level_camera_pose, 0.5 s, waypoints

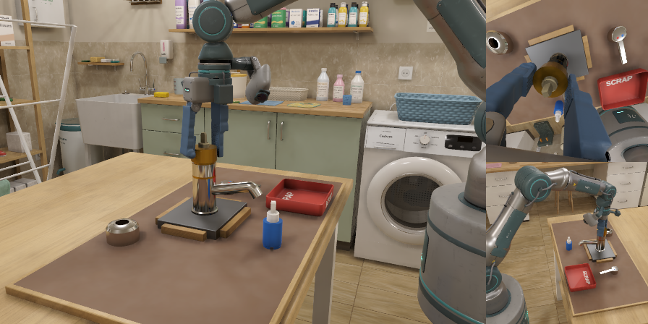R -55 193 794, 0 100 -1, 82 0 57, 52. Camera 354, 0 26 96, 100 -1 0
R486548448500600499582500557052

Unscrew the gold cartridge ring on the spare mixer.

R485548449500600499565501576042
